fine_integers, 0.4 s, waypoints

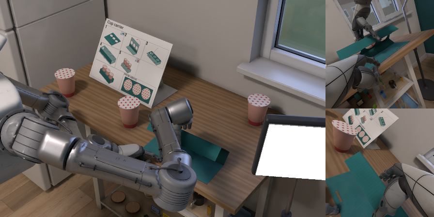R 629 -253 86, 1 0 -100, 83 56 1, 104, tips 9 -10 133, 24 110 135, 6 112 135, -12 113 131. L 476 -209 -19, 26 -24 -94, -94 16 -30, 0, tips 27 -85 102, 32 -123 129, 5 -43 70, -11 -41 63. Base. Camera -255 -1077 1108, 56 58 -59, 72 -70 0
62870,-25273,8631,14667,27740,74,10370,871,-1040,13290,2443,11033,13522,628,11248,13510,-1150,11306,13095,47580,-20870,-1869,-19244,23613,-5523,0,2713,-8482,10194,3209,-12312,12907,543,-4334,6953,-1061,-4100,6332,0,0,0

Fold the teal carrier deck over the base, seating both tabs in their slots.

62408,-25374,8512,14615,27808,31,10314,879,-1057,13300,2545,10442,13615,686,11230,13518,-1147,11321,13092,47582,-20657,-2781,-19560,23766,-4884,0,2693,-8506,10175,2609,-9835,13512,561,-4317,6905,-1059,-4103,6325,-12,2,0
